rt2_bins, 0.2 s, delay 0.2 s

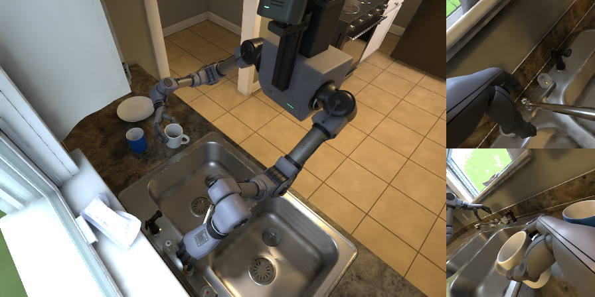R 474 -243 94, -25 87 -42, 96 28 0, 71, tips 16 6 125, 25 94 127, 5 92 125, -15 91 121, -37 91 108. L 668 258 142, 0 0 -100, -97 24 0, 80, tips 15 1 124, 25 -94 125, 5 -94 125, -15 -95 122, -38 -94 107. Base. Camera 763 496 950, -38 -49 -78, -80 60 1

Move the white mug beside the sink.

0 128 128 123 128 128 128 104 128 128 128 129 129 129 128 128 128 128 126 128 128 128 128 128 128 128 128 128 128 42 128 128 128 128 128 128 128 128 128 128 128 128 128 128 128 128 128 128
